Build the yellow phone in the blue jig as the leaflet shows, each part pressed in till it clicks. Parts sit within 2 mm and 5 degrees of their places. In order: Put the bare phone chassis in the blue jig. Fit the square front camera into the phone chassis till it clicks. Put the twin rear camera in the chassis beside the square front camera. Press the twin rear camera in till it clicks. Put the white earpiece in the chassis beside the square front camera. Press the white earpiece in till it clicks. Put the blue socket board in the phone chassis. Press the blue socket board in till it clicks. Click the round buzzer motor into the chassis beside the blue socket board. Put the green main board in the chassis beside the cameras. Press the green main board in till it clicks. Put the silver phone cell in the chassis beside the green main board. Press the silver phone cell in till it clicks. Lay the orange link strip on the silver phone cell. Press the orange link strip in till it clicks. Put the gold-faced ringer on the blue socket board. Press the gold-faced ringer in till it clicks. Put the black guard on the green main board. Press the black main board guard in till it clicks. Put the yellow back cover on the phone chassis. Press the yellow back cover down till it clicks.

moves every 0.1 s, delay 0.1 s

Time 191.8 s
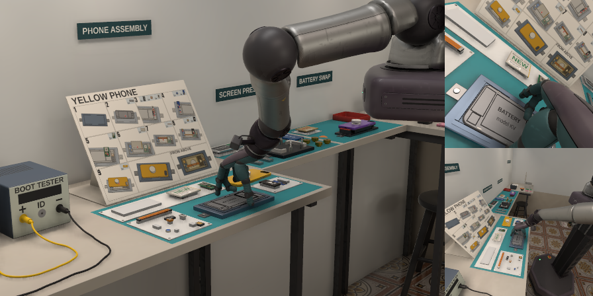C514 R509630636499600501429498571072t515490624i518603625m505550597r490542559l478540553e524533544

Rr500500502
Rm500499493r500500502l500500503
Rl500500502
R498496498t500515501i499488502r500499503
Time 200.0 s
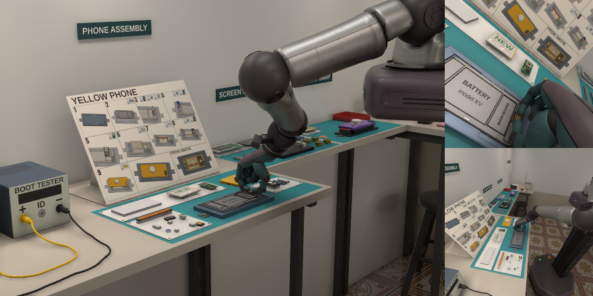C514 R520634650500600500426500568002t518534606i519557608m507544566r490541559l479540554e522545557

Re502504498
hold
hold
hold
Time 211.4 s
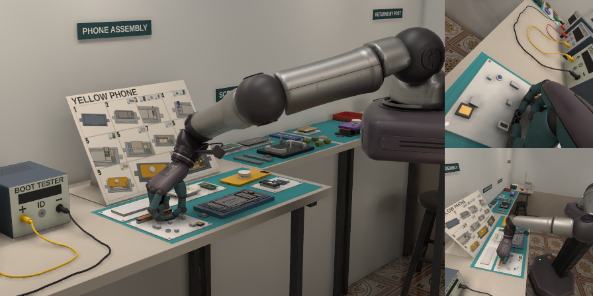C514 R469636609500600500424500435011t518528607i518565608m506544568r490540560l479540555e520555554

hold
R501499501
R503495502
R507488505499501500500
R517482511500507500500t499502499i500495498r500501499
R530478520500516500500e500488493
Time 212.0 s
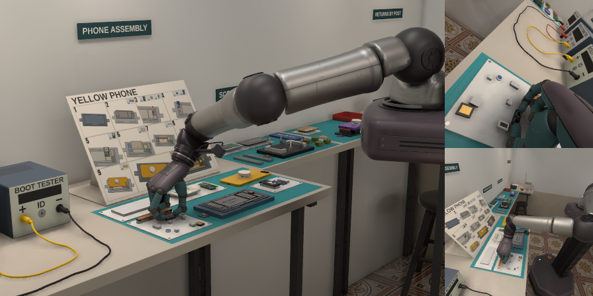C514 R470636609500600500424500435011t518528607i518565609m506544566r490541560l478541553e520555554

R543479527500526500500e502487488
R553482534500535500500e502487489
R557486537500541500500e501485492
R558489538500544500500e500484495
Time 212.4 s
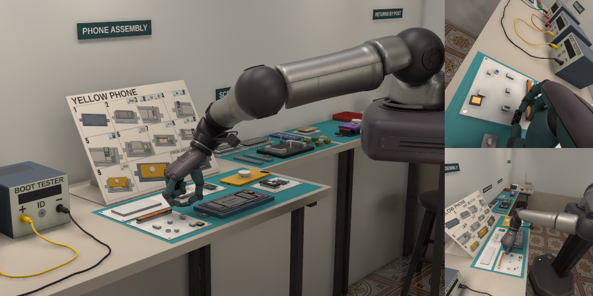C514 R480629616500600500411500454011t517528607i517564608m506544566r490542559l478541553e521551551

R558493537499545500500e499485497
R558495537500545500500e499486499
R558498536500545500500e499489501
R556500536500545499500e498489503
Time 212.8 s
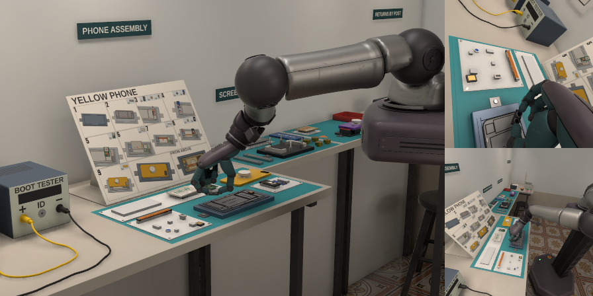C514 R498627628499600499400499500011t517528607i517564608m506544566r490542559l478541553e520546550

R555503535500544499500e497491504
R552506534500543499500e497495508
R545509529500538500500e497498508
R536512523500530500500e497501509
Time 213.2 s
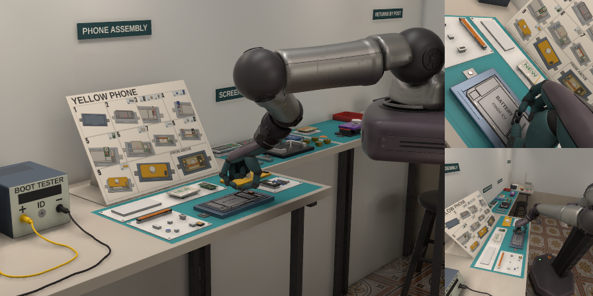C514 R515627639500600499411500546011t517528607i517564608m506544566r490542559l478541553e520543552

R525512515500520500500
hold
R506504504
hold
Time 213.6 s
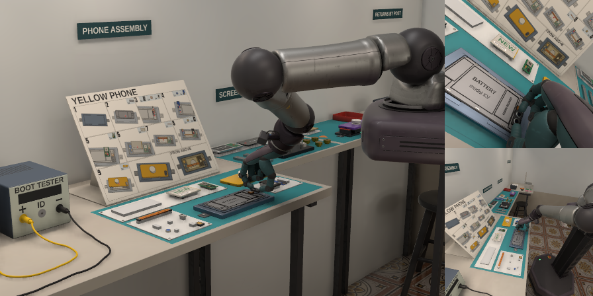C514 R524631645499600499427500568011t517528607i517564608m506544566r490542559l478541553e519543554

hold
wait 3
R502503500
R502506500501500499500
R502507500
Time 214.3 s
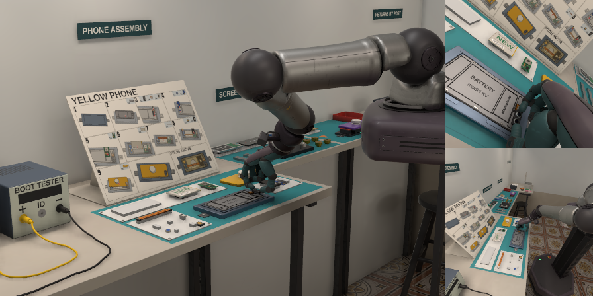C514 R524631645499600500428500569011t517528607i517564608m506544566r490542559l478541553e519544554

hold
hold
hold
Ri501497499
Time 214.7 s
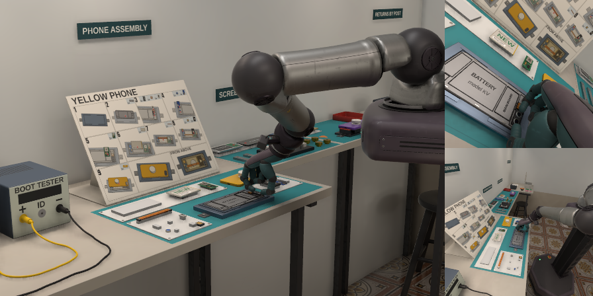C514 R524633645500600501428500569011t517528607i518564608m506544566r490542559l478541553e519545554

Rt500501500i500499500
Rt500499500i500501500
Rt499496500i499503500
Rt500496500i500504500
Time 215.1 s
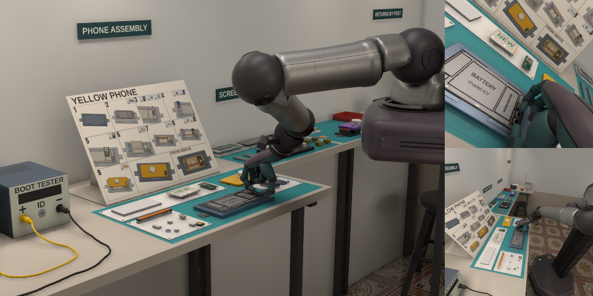C514 R524633645500600501428500569012t517527607i518564608m506544566r490542559l478541553e519545554

Rt500498500
R501499501i499503501
R500495501
R500491502i499503502
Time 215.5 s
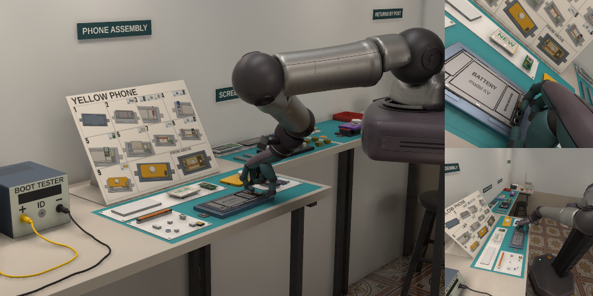C514 R525633645500600501428500569016t517524607i518567607m506544566r490542559l478541553e519545554

R500491502
Ri500501500m500500504r500500502l500499502
Rt500501499i500499499m500500506l500499504
Rm500500506
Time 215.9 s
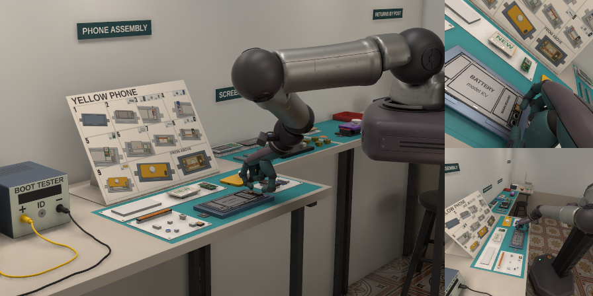C514 R524631646500600500428500569017t517524607i517569609m506544567r490542559l478541553e519543554

Rm500500504r500500502l500500503
hold
Rt500505500i500495500m500500502r500498505l501499503
R501500500m500500501
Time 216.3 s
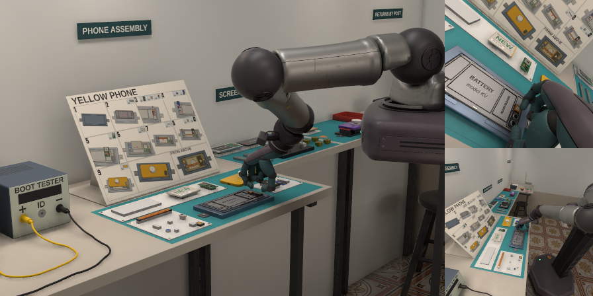C514 R524631646500600500428500569016t517525606i517568608m506544574r490542562l478540558e519543554

R501501500i500495500
R501502500500501500500i501495500
R501502501t500501500i500495500
R501502501t501502500i501495500
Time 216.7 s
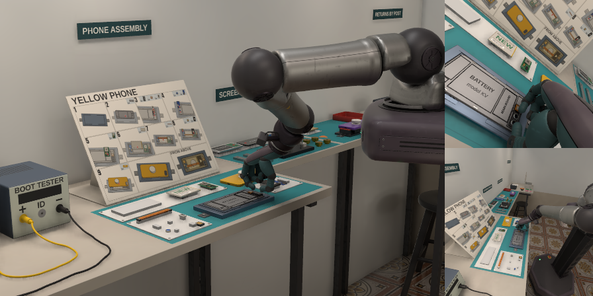C514 R524631646500600501428500569008t517530606i518562608m506543574r490540566l479539560e519543554

Rt500503500i500495500
R501502501500501500500t500504500i501495500
Rt500504500i501495500
R501502501t500504500i501495500
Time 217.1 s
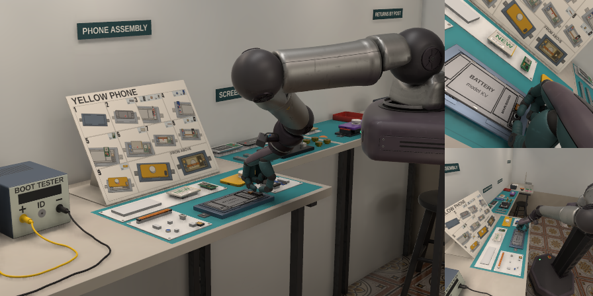C514 R524632646500600501429500570001t517534607i519556608m506543574r490540566l479539560e519544554

R501502501499501500500t500503500
R501503501t500503500
R501504500t500503500
Rt500504500
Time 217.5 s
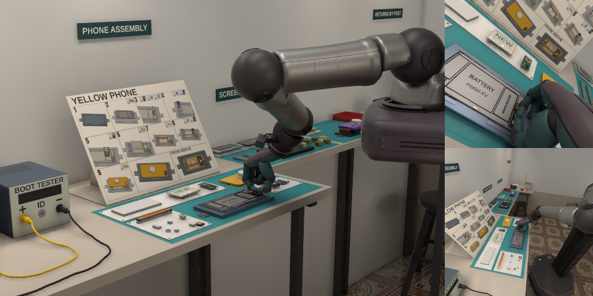C514 R524632646501600500429500571000t518537607i519552608m506543574r490540566l479539560e519544554

Rt500505500i500499500
R501503500500499500500
R501503500500497500500t501505496i501494496m500500499r500501499l500500499
Rt502511492i502488492m500500497r500500497l500500497
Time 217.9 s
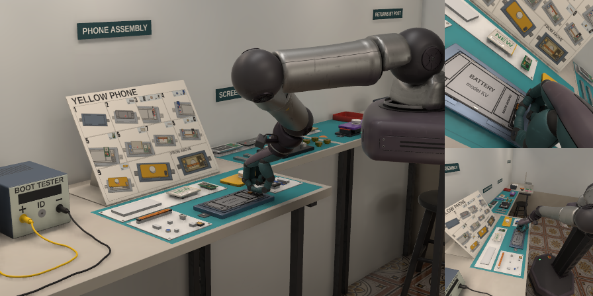C514 R524632646500600500429500571000t517541607i519552608m506544574r490540566l479539560e519544554

Rt503516489i503484489l501500497
R502504500m500500497r500500497
R502507500m500500497r500500497l501501497
R501510501m500500497
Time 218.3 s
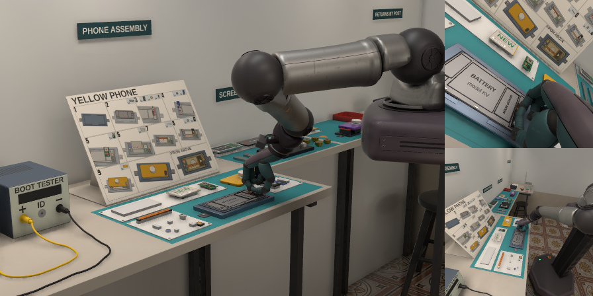C514 R524633646500600500428500569000t517541606i520550607m507544571r491540563l479539557e519545555

R501513501500500500500m500500497r500500497l500500498
R501515501t503516490m500500497r499500497l500500498
R501517501m500500497l500500498
Ri503486491m500500497r500501498l500501498
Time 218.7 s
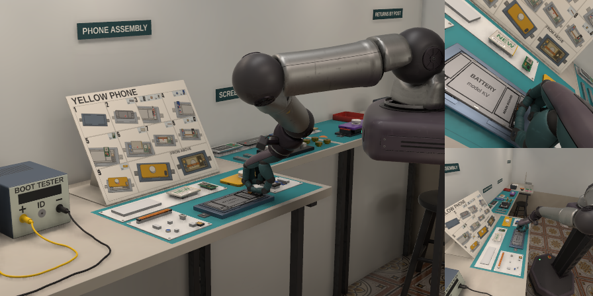C514 R524633646499600501428499569000t517540605i520550606m507544567r490540559l479539554e519546555

Rm500500497r500501498l500501498
R502516500m500501498
Rm500501498r500501499l500501499
hold
Rr500502499l500501499
hold
Ri503487493
R502515500t502516493r499501500
